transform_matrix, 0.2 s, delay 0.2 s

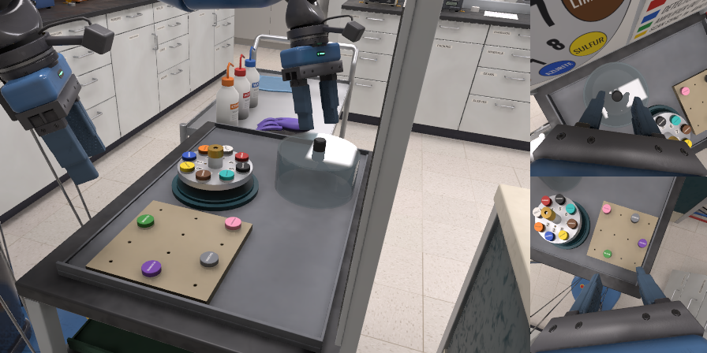R 359 -289 155, 33 9 -94, 24 -97 -1, 60. L 668 -68 143, 22 -27 -94, -78 -62 0, 48. Base. Camera 591 -760 417, -1 87 -50, 100 5 6
right matrix: 0.912 0.240 0.332 0.359 0.223 -0.971 0.088 -0.289 0.343 -0.006 -0.939 0.155; gripper: 0.060
left matrix: 0.585 -0.781 0.219 0.668 -0.732 -0.624 -0.273 -0.068 0.350 0.000 -0.937 0.143; gripper: 0.048
base: 0.000 0.000 0.000

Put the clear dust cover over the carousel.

right matrix: 0.925 0.183 0.334 0.355 0.173 -0.983 0.062 -0.295 0.340 0.000 -0.940 0.155
left matrix: 0.584 -0.780 0.225 0.673 -0.730 -0.626 -0.274 -0.072 0.354 -0.004 -0.935 0.138
